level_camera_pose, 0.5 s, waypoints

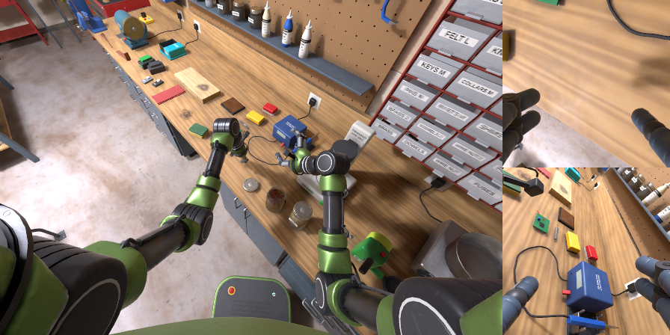R 137 613 509, -28 31 91, 53 -74 41, 92, tips 0 -55 145, 12 54 146, -12 54 146. L -83 759 574, -22 89 41, 77 42 -49, 87, tips 0 53 146, 12 -52 147, -12 -52 147. Camera 866, 0 84 55, 100 0 0
R534653377472531591553426541092t500500500i500500500m500500500 L479690393478589541577542451087t500500500i500500500m500500500

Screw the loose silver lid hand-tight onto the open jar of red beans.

R524657337477504597589461523093i500501500m500501500 L492691378481597517598519503089t500501500i500499500m500499500
